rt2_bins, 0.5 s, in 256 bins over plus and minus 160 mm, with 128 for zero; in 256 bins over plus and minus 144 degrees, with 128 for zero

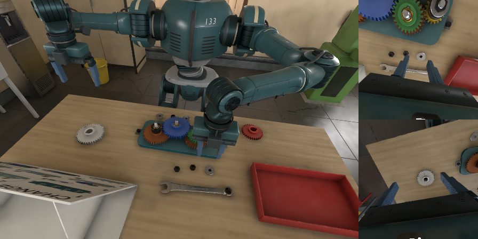R 366 -347 182, 0 0 -100, -1 100 0, 110. L 508 107 78, 0 0 -100, 0 100 0, 46. Base. Camera 822 56 502, -71 -10 -69, -16 99 3

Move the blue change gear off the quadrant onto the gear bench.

0 128 128 128 128 128 128 0 64 63 150 128 128 128 148 128 128 128
